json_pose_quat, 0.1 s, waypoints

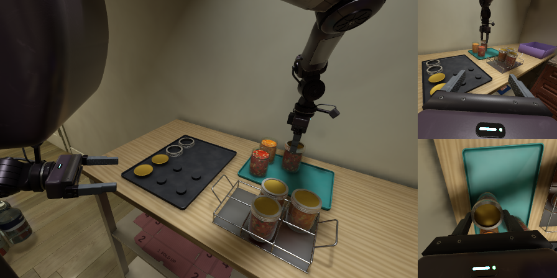R 360 -666 113, 0 0 -100, -73 68 0, 70. L 249 -62 155, 12 -98 -18, -99 -12 0, 100. Base. Camera -192 -202 476, 85 -21 -48, -22 -98 3
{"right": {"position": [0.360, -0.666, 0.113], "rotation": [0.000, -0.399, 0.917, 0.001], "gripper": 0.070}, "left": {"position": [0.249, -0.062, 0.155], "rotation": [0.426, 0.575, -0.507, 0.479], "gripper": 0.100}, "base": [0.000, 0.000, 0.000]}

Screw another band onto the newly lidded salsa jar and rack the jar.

{"right": {"position": [0.359, -0.667, 0.109], "rotation": [0.000, -0.393, 0.920, -0.001], "gripper": 0.062}, "left": {"position": [0.248, -0.062, 0.155], "rotation": [0.427, 0.572, -0.511, 0.480]}}
